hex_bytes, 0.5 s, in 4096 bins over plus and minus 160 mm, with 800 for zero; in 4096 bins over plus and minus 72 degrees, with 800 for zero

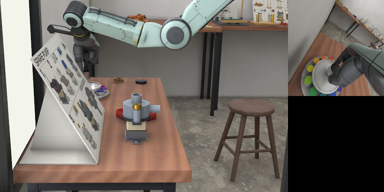R -219 378 1590, 0 100 0, 21 0 98, 24, tips 21 26 149, 21 85 151, 8 54 76, -13 51 67. Base. Camera 466, 1 28 96, 100 -2 0

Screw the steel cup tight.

80B80180E7FF804425B667F47B58037F186F7F780080085B7FF7E4853800800800
